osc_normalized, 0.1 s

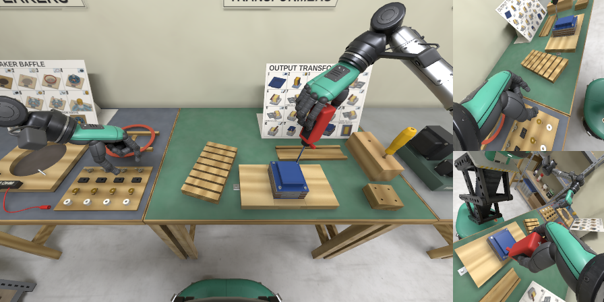R 478 -235 243, 0 0 -100, -44 90 0, 36, tips 20 21 124, 20 72 125, 3 72 124, -12 66 122, -28 67 109. L 402 264 165, -12 -12 -99, -71 70 1, 26, tips 15 -18 125, 15 -75 126, 6 -43 74, -10 -40 66, -22 -39 60. Base. Head 0 42. Camera 121 0 515, 68 0 -73, 0 -100 0

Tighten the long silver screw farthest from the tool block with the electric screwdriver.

[0.006, -0.001, -0.001, -0.011, -0.013, 0.042, 0.58, 0.000, 0.000, 0.000, 0.000, 0.000, 0.000, 0.000, 0.000, 0.000, 0.000, 0.000, 0.000, 0.000, 0.000, 0.000, 0.000, 0.000, 0.000, 0.000, 0.000, 0.000, 0.46, 0.000, 0.000, 0.000, 0.000, 0.000, 0.000, 0.000, 0.000, 0.000, 0.000, 0.000, 0.000, 0.000, 0.000, 0.000, 0.000, 0.000, 0.000, 0.000, 0.000]
